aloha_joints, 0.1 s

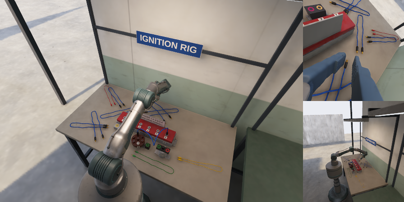R joints 22 68 53 35 78 39, 714 -127 152, 0 60 -80, 96 22 16, 23. Torso joints 266. Base. Camera -274 -226 1179, 70 4 -71, 7 -100 2
[0.383, 1.178, 0.925, 0.606, 1.354, 0.680, 0.25, 0.266, 0.000, 0.000, 0.000]

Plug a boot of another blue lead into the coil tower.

[0.397, 1.280, 0.878, 0.676, 1.326, 0.585, 0.25, 0.266, 0.000, 0.000, 0.000]
